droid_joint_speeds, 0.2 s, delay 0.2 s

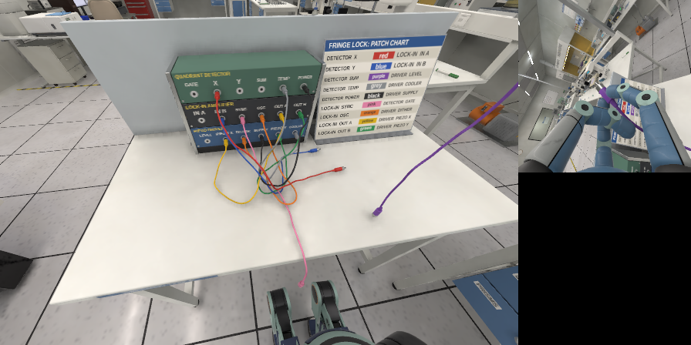R joints -12 -33 76 -70 72 -131, 311 -190 1429, 60 -78 -15, -10 11 -99, 19, tips 0 28 101, 11 5 145, -12 5 145. Torso joints 36. Base. Head -9 49. Camera 96 199 1276, 65 -10 -75, -15 -99 0

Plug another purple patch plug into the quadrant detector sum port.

[-0.42, -0.09, 0.17, -0.03, 0.18, 0.04, 0.97, 0.000, 0.000, 0.000, 0.000, 0.000, 0.000, 0.000, 0.000, 0.000, 0.000, 0.000, 0.000, 0.00, 0.00, 0.00]
